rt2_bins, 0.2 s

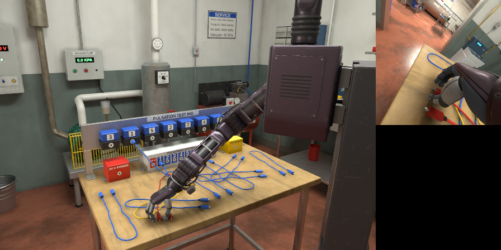R 437 96 835, 0 11 -99, 72 69 7, 28, tips 13 19 104, 18 60 105, 3 60 105, -10 60 102, -23 62 92. Base. Camera -54 749 1414, 48 -83 -28, -87 -50 0

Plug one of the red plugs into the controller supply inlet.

0 134 122 126 128 128 128 165 128 128 128 128 128 128 128 128 128 128 128 128 128 128 128 128 128 128
